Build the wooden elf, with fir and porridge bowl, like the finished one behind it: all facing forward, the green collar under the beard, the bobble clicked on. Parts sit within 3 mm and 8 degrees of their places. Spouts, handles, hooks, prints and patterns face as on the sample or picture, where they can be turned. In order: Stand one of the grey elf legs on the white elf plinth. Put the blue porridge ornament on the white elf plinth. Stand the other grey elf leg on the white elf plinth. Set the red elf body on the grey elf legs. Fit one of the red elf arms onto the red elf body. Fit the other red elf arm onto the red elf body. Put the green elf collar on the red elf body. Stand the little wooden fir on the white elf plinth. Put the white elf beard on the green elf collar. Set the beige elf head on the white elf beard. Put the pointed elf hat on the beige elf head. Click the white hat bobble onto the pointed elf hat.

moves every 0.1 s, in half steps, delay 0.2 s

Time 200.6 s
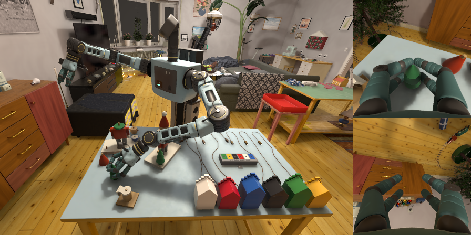C530 R340577471461588474533488406040t518472631i519528631m481527631r481473631e385551555 L436639366424555466459499591016t518519629i519487628m481479630r481522630e550582391

Lm500493500r500506500
Li500498500m500498500
hold
Lm500501500
hold
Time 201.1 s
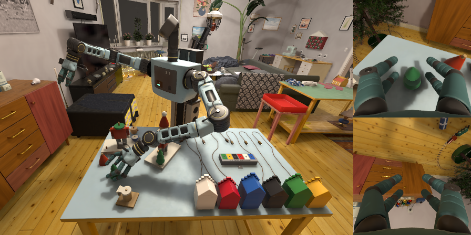C530 R340577471461588474533488406040t518472631i519528631m481527631r481473631e385551555 L436639366424555466459499591056t518536631i519463631m481463631r481537631e550582391

hold
Lt501509500i500492500m500492500r500508500
Lt501510500i500490500m500490500r500510500
Lt500508500
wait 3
L504494502
L508480503
L514460506
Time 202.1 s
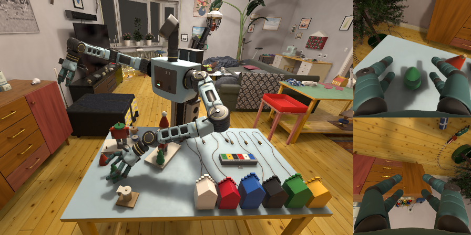C530 R340577471461588474533488406040t518472631i519528631m481527631r481473631e385551555 L436639366424555466459499591076t518546631i519454631m481454631r481547631e550582391

L520432509499496499500
L518416510503490494500e516456493
L506428503509472483500e482458487
L490450498515456475500
L475474494521446469500
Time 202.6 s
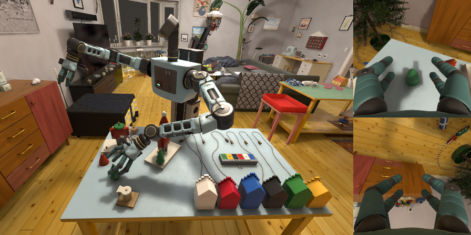C530 R340577471461588474533488406040t518472631i519528631m481527631r481473631e385551555 L439628368426557464455499589076t518546631i519454631m481454631r481547631e553575390

L470490492525442468500
L470498492528440471500
L475502497530438474500
L481504507532438475500
L491508514534438478500
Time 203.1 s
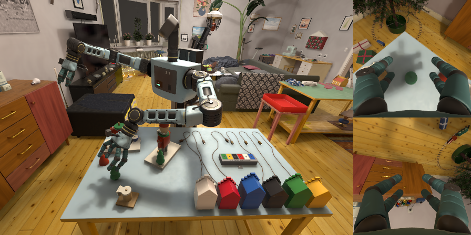C530 R340577471461588474533488406040t518472631i519528631m481527631r481473631e385551555 L435624365457577452424499565076t518546631i519454631m481453631r481547631e532573388

L500506520536440482500
L509506521536440485500
L515504522537442490500
L518506522537444492500
L517506520534450495500
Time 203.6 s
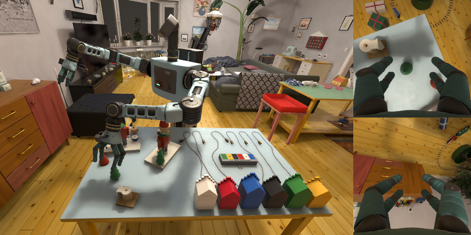C530 R340577471461588474533488406040t518472631i519528631m481527631r481473631e385551555 L434626368489592462403499525076t518546631i519454631m481453631r481547631e516573391

L517506520528458498500
L515508516518472499500
L514510512511484500500
L510508507
hold
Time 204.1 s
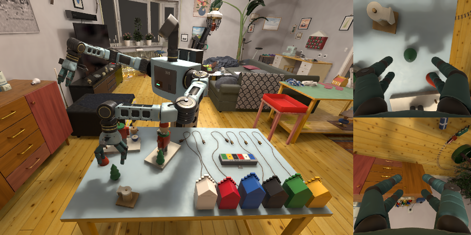C530 R340577471461588474533487406040t518472631i519528631m481527631r481473631e385551555 L438628373501598482400500493076t518546631i519454631m481453631r481547631e514575392

hold
L503500500
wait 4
L504500499
hold
hold
hold
L503516500t500492500i500508500m500509500r500491500
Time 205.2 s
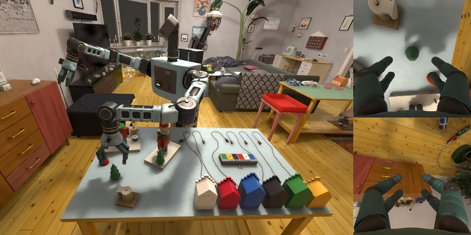C530 R340577471461588474533487406040t518472631i519528631m481527631r481473631e385551555 L438629373501599483400500492076t518546631i519454631m481453631r481547631e514575392

L503536500t500488500i500511500m500513500r500488500
L501558499t500488500i500511500m500513500r500488500
L501568499t500488500i500511500m500512500r500488500
L501562499t500488500i500512500m500512500r500488500
L503546500t500488500i500512500m500512500r500488500
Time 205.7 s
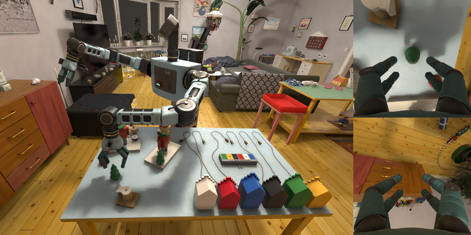C530 R340577471461588474533487406040t518472631i519528631m481527631r481473631e385551555 L438639373501599483400500492047t518530631i519467631m481468631r481532631e514578393

L503526500t500488500i500513500m500512500r500488500
Lt500495500i500511500m500505500r500490500
L503502500t500500499i500501500m500505500r500495500
Lt500493498i500509497m500507498r500493498
Lt500481493i500525489m500523490r500479490
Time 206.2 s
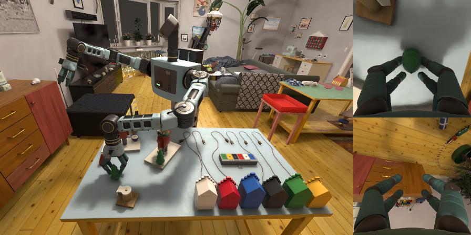C530 R340577471461588474533487406040t518472631i519528631m481527631r481473631e385551555 L438643373501599483400500492027t518521631i519478632m481480631r481519631e513581394

Lt500473488i500538480m500533481r500467481
Li500537480m500527484r500473484
Lt500479490i500534483m500515491r500485491
Lt500481493i500531486m500512494r500488494
Lt500483493i500529487m500510495r500490495
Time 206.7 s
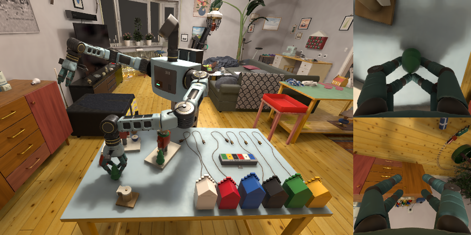C530 R340577471461588474533487406040t518472631i519528631m481527631r481473631e385551555 L438643373501599483400500492023t518518630i519478631m481494626r481506626e513581394

Lt500484494i500527488m500509496r500491496
Lt500484494i500526489m500508496r500492496
Lt500485494i500525489r500493496
Lt500486495i500525490m500507497r500493497
Li500524490r500494497
Lm500506497
hold
Li500523491r500494497
Lt500487495r500495497
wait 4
L503498500
L503488500
L503476500
L501454501
L503436500
L503424500
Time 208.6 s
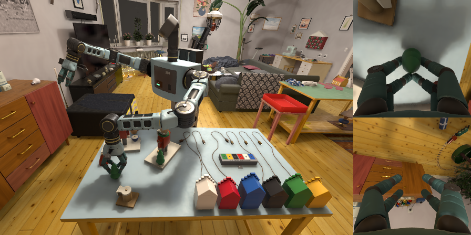C530 R340577471461588474533488406040t518472631i519528631m481527631r481473631e385551555 L438640373501599483400500492024t518519630i519478631m481494626r481506626e514579394

L503424500
L501436501
L503454500
L503474500
hold
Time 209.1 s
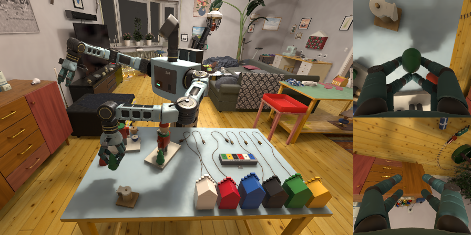C530 R340577471461588474533487406040t518472631i519528631m481527631r481473631e385551555 L438626373501598483400500492024t518519630i519478631m481494626r481506626e514574392

hold
hold
hold
B500496500
B502485500
B504470501
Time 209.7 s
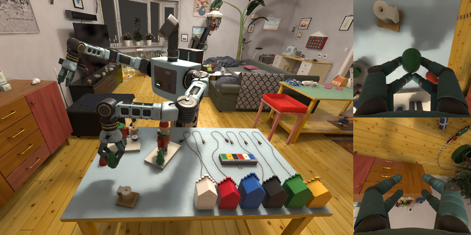C530 R340577471461588474533488406040t518472631i519528631m481527631r481473631e384551555 L438625373501599483400500492024t518519630i519478631m481494626r481506626e514573392

B505458501
Lt500486495i500524490r500494497 B505454501
B504458501
B503469501
B502484500
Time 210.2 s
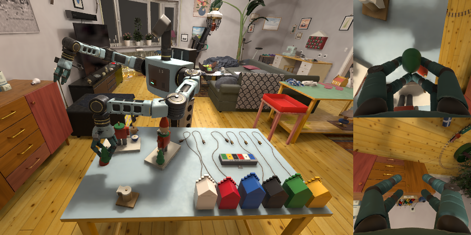C530 R325577482461589474533487407040t518472631i519528631m481527631r481473631e368551566 L423625384502598483400500492023t518518630i519479631m481494626r481506626e498573404

hold
hold
hold
hold
hold
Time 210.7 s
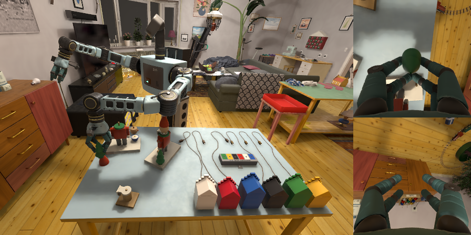C530 R321576484461588474534488407040t518472631i519528631m481527631r481473631e365551568 L420625386501599483400500491023t518518630i519479631m481494626r481506626e495573406

hold
hold
hold
L496488504500496500500
L484480510500490500500
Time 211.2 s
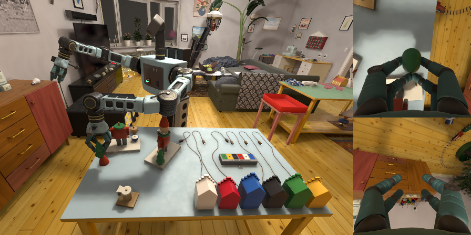C530 R320577484461588474533487407040t518472631i519528631m481527631r481473631e365551568 L419625387501599483400500492023t518518630i519479631m481494626r481506626e495573406

L466482519500472500500
L450492526500454500500
L441502531499438499500
L444508534499432499500
L455512543497428500500
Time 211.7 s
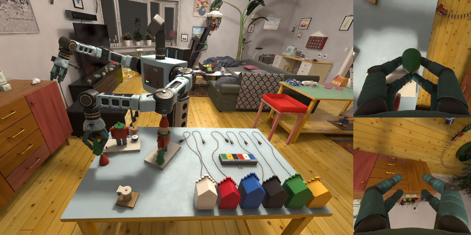C530 R321577484461588474533488407040t518472631i519528631m481527631r481473631e365551568 L411623390506599484405501469023t518518630i519479631m481494626r481506626e484572411

L469512549497428500500
L486512555499428501500
L497512558500428500500
L510514560500428500500
L517518561500432500500
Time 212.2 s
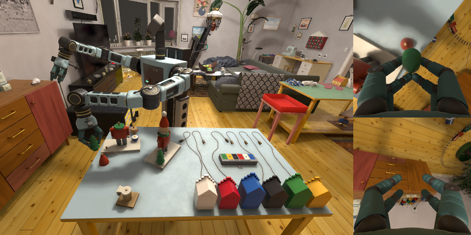C530 R320577485461588474533487407040t518472631i519528631m481527631r481473631e365551568 L404625399513598488430501428023t518518630i519479631m481494626r481506626e473573419

L521524554500442500500
L520530547501454499500
L513534531501470499500
L508534517
L506522506
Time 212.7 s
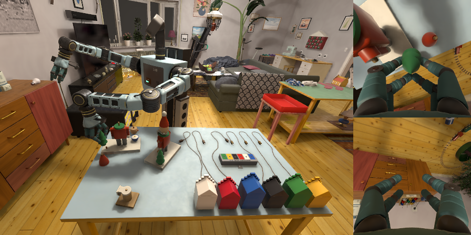C530 R321577484461588474533487407040t518472631i519528631m481527631r481473631e365551568 L407630411518598494467500406023t518518630i519479631m481494626r481506626e475578419

L504512502
hold
hold
L503498500
hold
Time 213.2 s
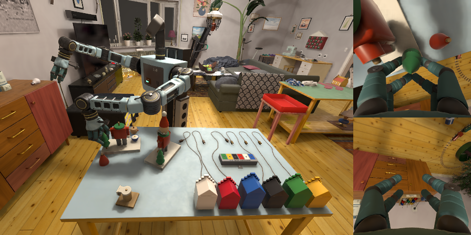C530 R320577485461588474533487407040t518472631i519528631m481527631r481473631e365551568 L408634412518598495471501404023t518519630i519479631m481494626r481506626e475580419

hold
L501502501
L501506501500502500500
L501512501
L501518501
L503522500
L503524500
L504526499
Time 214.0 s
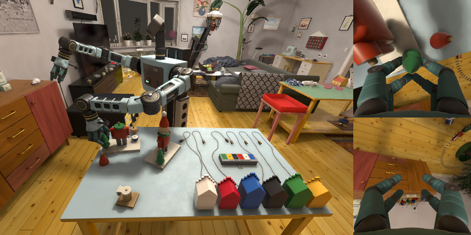C530 R320577485461588474533487407040t518472631i519528631m481527631r481473631e365551568 L407636412518598495470501405023t518519630i519479631m481494626r481506626e474580420

L504524499
Li499525490m500507497r500493497
L504508499
L503502500i499526489m500508496r500492496
L503498500t500485495r500491496
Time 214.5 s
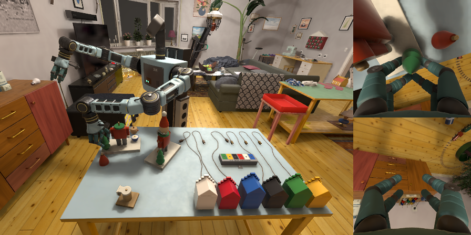C530 R321577485461588474533487407040t518472631i519528631m481527631r481473631e365551568 L407639412519598495470501405023t518518630i519479631m481494626r481506626e474581421

hold
hold
Li499526489r500492496
hold
hold
Lt500489497i499519493m500505497r500495497
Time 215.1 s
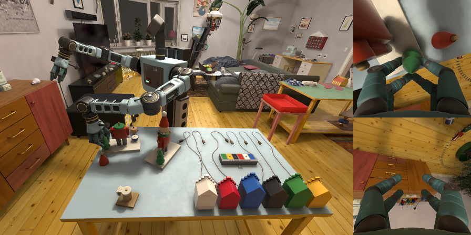C530 R320577485461588474533487407040t518472631i519528631m481527631r481473631e365551568 L407639412518598495470501405023t518519630i519479631m481494626r481506626e474581420

Lt500496499i500507498m500502499r500498499
Lt500501500i500499500m500499500r500501500
Lt500503500i500497500m500497500r500503500
Lt500505500i500495500m500495501r500505501
Lt500517500i500483500m500477504r500522504
Lt500522500i500478500m500468504r500531504
Lt500517500i500485500m500472503r500528503
Lm500482501r500518501
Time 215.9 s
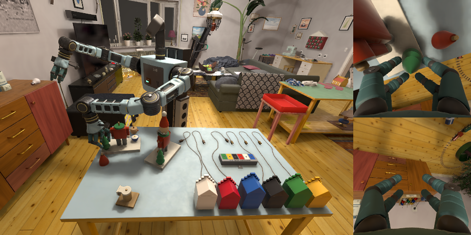C530 R320577484461588474533487407040t518472631i519528631m481527631r481473631e365551568 L407639412518598495470501405055t518535631i519464631m481475630r481524630e474581420

Lr500509500
hold
Lm500498500
L503496500r500502500
L503482500m500499500
L503460500r500501500
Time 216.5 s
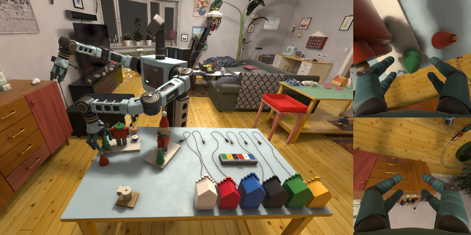C530 R320577485461588474533487407040t518472631i519528631m481527631r481473631e365551568 L407639412518598495470501405070t518543631i519457631m481458631r481542631e474581420

L500430500
L500402500501498501500
L499382501503494503500e496440490
L500372500503490506500e500424486
L506368494503486509500e510404479
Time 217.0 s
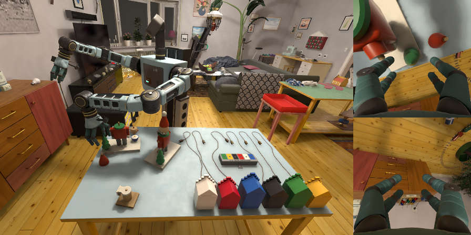C530 R320577484461588474533487407040t518472631i519528631m481527631r481473631e365551568 L407626412517598496471501404070t518543631i519457631m481457631r481543631e474575418

L513370485503484511500e523400478
L531386460504482513500e542410471
L550410433504480513500e559432466
L567440411504480513500
L576466400503480514500
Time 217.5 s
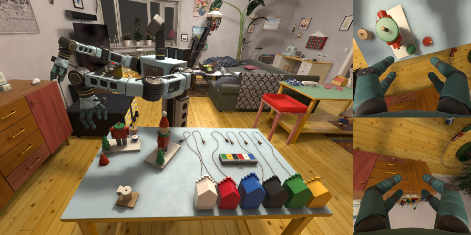C530 R320577485461588474533487407040t518472631i519528631m481527631r481473631e365551568 L409600409511599499481501402070t518544631i519457631m481457631r481543631e481556412

L580484393503480514500
L582494392500478514500
L582498392500478514500
L582500392498478516500
L582500392498478516500
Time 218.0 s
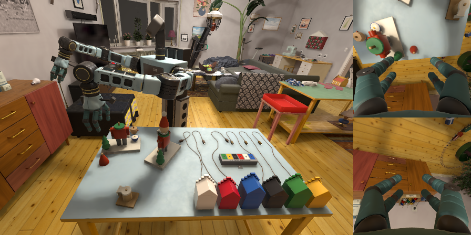C530 R321577484461588474533487407040t518472631i519528631m481527631r481473631e365551568 L424594387500600501496501400070t518544631i519457631m481457631r481543631e500555404

L582500392498478516500
L582500392497478514500
L582500392497478514500
L580506393497478514500
L576518397495478515500
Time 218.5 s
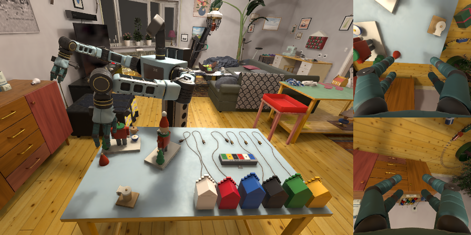C530 R321577484461588474533487407040t518472631i519528631m481527631r481473631e365551568 L441594363488599500512501401070t518544631i519457631m481457631r481543631e513557402

L567548411494480514500
L554578429494480511500
L535604453494482511500
L519616474496484510500
L509612489496488510500
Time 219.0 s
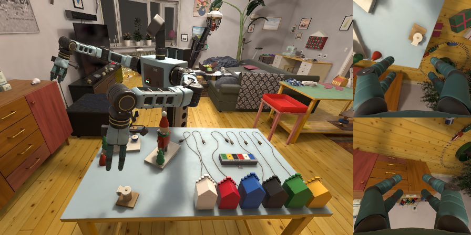C530 R321577484461588474533488407040t518472631i519528631m481527631r481473631e365551568 L456605343478597494528501404070t518544631i519457631m481457631r481543631e520562402

L501598499497490506500
L500574503
L500550503499498501500
L500528503
hold
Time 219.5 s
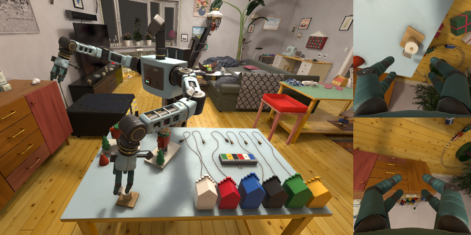C530 R321577484461588474533488407040t518472631i519528631m481527631r481473631e365551568 L456624341475596491535500406070t518544631i519457631m481457631r481543631e523569402

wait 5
L500498503
hold
hold
L497518503t500488500i500512500m500512500r500488500
L494538503
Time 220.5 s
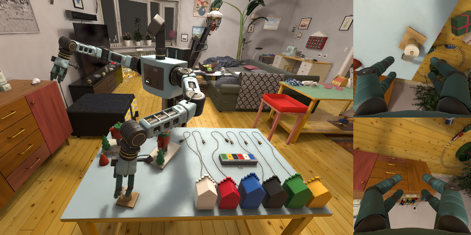C530 R321577484461588474533488407040t518472631i519528631m481527631r481473631e365551568 L456626341474596491534500406070t518544631i519457631m481457631r481543631e523570402

L494550503t500488500i500512500m500512500r500488500
L497546500t500488500i500512500m500512500r500488500
L499528501t500488500i500512500m500512500r500488500
Lt500496500i500507499m500507499r500493499
Lt500486495i500523492m500523492r500478492
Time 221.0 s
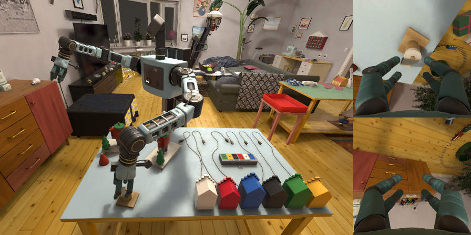C530 R321577484461588474533488407040t518472631i519528631m481527631r481473631e365551568 L455635341474596491534500406034t518524631i519474631m481474631r481526631e521573402

Lt500478491i500533485m500532485r500468485
L501500501t500478491i500532485m500528486
Lt500480492i500531486m500514493r500486493
Lt500483494i500528489m500508497r500492497
Lt500485496i500525491m500505499r500495499
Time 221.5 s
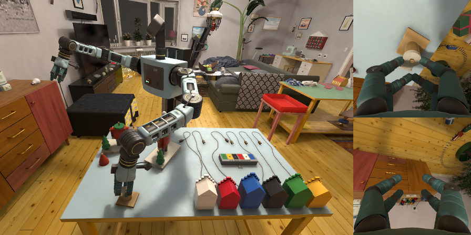C530 R321577484461588474533488407040t518472631i519528631m481527631r481473631e365551568 L455635341474596491534500406027t518521630i519477631m481495625r481506625e521573402

Lt500486496i500523492m500504499r500496499
Lt500488497i500520493m500502499r500498500
Lt500489497i500517494m500499500r500501500
Lt500491498i500515496m500497501r500503501
Lt500492499i500513497m500496502r500504502
Lt500493499i500511497m500496502r500504502
Lm500496501r500504501
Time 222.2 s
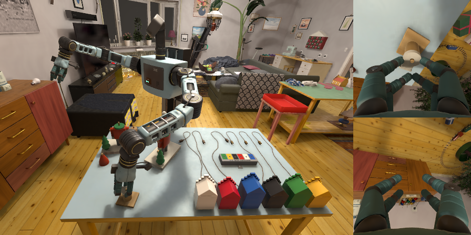C530 R321577484461588474533488407040t518472631i519528631m481527631r481473631e365551568 L455635341474596491534500406028t518522631i519477631m481492627r481509627e521573402

Lt500495498i500509497m500495501r500505501
Lt500496499i500507499m500495502r500505502
hold
Lt500493498i500511497m500501500r500499500
Lt500492497i500513496m500504498r500496498
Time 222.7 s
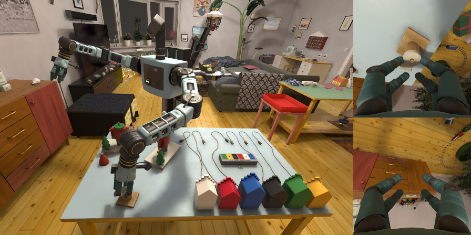C530 R321577484461588474533488407040t518472631i519528631m481527631r481473631e365551568 L455635341474596491534500406029t518522631i519477631m481485630r481515630e521573402

Lt500492498
Lm500502499r500498499
Lt500492498i500513496m500502499r500498499
L501498501
L501486501
L501472501
L501462501
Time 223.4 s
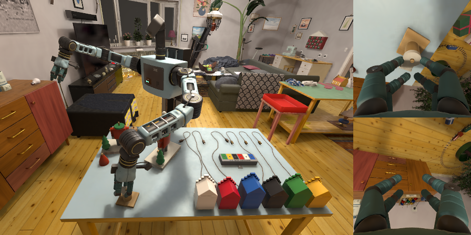C530 R321577484461588474533488407040t518472631i519528631m481527631r481473631e365551568 L455635341474596491534500406029t518522631i519477631m481489627r481511627e521573402

L503460503
L501470501
hold
hold
hold
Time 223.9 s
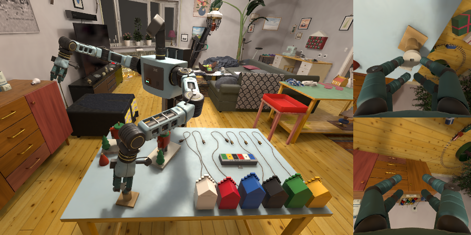C530 R321577484461588474533488407040t518472631i519528631m481527631r481473631e365551568 L455628341474596491534500406029t518522631i519477631m481490627r481511627e522571402

L500482506
L498462513500502500500
L494434525500510500500
L489414541500520500500
L485398553500530500500
